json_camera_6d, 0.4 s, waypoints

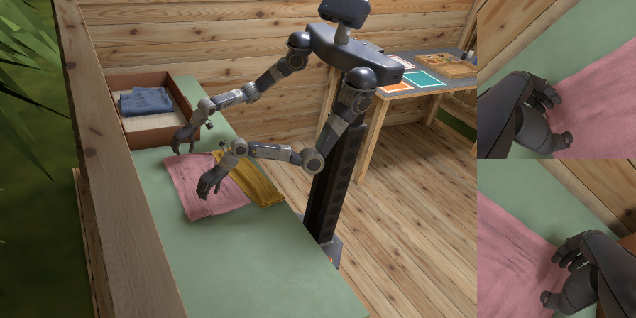R -254 -37 1915, -8 82 57, -90 19 -40, 45, tips 15 17 124, 21 76 126, 4 77 125, -12 77 121, -28 79 109. L -122 138 1684, -9 81 57, 89 -19 40, 44, tips 15 -17 125, 21 -76 126, 4 -77 125, -12 -77 122, -28 -78 109. Base. Camera 1165, 9 -81 -58
{"right": {"position": [-0.254, -0.037, 1.915], "rotation": [0.437, 0.544, -0.716, -0.896, 0.193, -0.400], "gripper": 0.045, "thumb": [0.015, 0.017, 0.124], "index": [0.021, 0.076, 0.126], "middle": [0.004, 0.077, 0.125], "ring": [-0.012, 0.077, 0.121], "little": [-0.028, 0.079, 0.109]}, "left": {"position": [-0.122, 0.138, 1.684], "rotation": [-0.438, -0.547, 0.713, 0.895, -0.190, 0.404], "gripper": 0.044, "thumb": [0.015, -0.017, 0.125], "index": [0.021, -0.076, 0.126], "middle": [0.004, -0.077, 0.125], "ring": [-0.012, -0.077, 0.122], "little": [-0.028, -0.078, 0.109]}, "base": [0.000, 0.000, 0.000]}

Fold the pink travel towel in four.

{"right": {"position": [-0.233, -0.036, 1.929], "rotation": [0.425, 0.550, -0.719, -0.901, 0.185, -0.392], "gripper": 0.045, "thumb": [0.014, 0.017, 0.124], "index": [0.021, 0.076, 0.126], "middle": [0.004, 0.077, 0.125], "ring": [-0.012, 0.077, 0.121], "little": [-0.028, 0.079, 0.109]}, "left": {"position": [-0.104, 0.142, 1.693], "rotation": [-0.427, -0.552, 0.716, 0.900, -0.186, 0.393], "gripper": 0.044, "thumb": [0.015, -0.017, 0.125], "index": [0.021, -0.076, 0.126], "middle": [0.004, -0.077, 0.125], "ring": [-0.012, -0.077, 0.122], "little": [-0.028, -0.079, 0.109]}, "base": [0.000, 0.000, 0.000]}
